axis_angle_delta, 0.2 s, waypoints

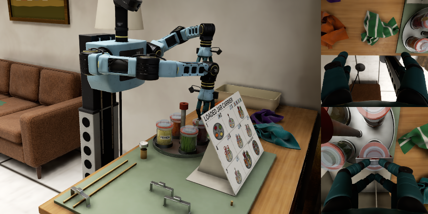R 497 56 157, 0 0 -100, 1 100 0, 16, tips 19 -16 130, 19 16 130, -19 6 127, -19 -5 127. L 363 325 309, 0 0 -100, 0 -100 0, 112, tips 19 66 131, 19 -66 131, -19 -66 131, -19 66 131. Base. Camera 973 -1160 611, -48 82 -31, 86 52 3

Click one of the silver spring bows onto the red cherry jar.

right position: -0.1 0.0 -0.9; gripper: 0.1; thumb: 0.0 1.5 -0.6; index: 0.0 -2.4 -1.1; middle: 0.0 -1.2 -0.7; ring: 0.0 1.3 -0.7
left position: 0.0 0.0 0.0
base: 0.0 0.0 0.0
